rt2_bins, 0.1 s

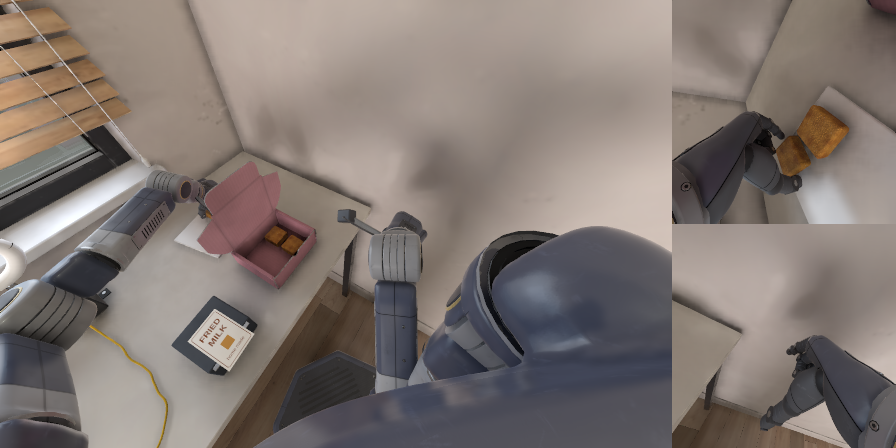R 327 -267 136, 22 -5 -97, 50 -85 16, 72, tips 15 -12 123, 16 105 124, 6 44 75, -10 40 66, -22 39 60. L 711 152 34, 24 36 -90, -67 73 11, 42, tips 15 -8 125, 15 -86 126, 6 -44 74, -10 -40 66, -22 -39 59. Base. Camera 102 -28 605, 55 -23 -80, -39 -92 0

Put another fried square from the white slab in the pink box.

0 128 128 128 128 128 128 64 128 128 128 128 128 128 128 128 128 128 128 128 128 128 128 128 128 128 128 128 128 145 128 131 128 128 125 128 128 128 129 128 128 128 128 128 128 128 128 128
